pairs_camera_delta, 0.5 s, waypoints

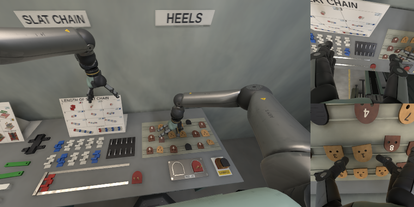R 129 212 760, 0 72 70, -99 10 -11, 64, tips 0 -42 145, 23 102 129, 0 40 147, -23 102 129. L -301 -38 609, 0 72 69, 99 -10 10, 126, tips 0 76 145, 23 -74 147, 0 -74 147, -23 -74 147. Base. Camera 1543, 0 -72 -69

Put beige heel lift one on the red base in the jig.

R: position x=-1 y=+29 z=+26 rotation rx=-0.1 ry=-0.3 rz=+0.4 grip=+1 thumb thumb_x=+0 thumb_y=+0 thumb_z=+0 index index_x=+0 index_y=-1 index_z=+1 middle middle_x=+0 middle_y=+0 middle_z=+0 ring ring_x=+0 ring_y=-1 ring_z=+1 | L: position x=+0 y=+0 z=+1 | base forward=+0 left=+0 turn_left=+0.0
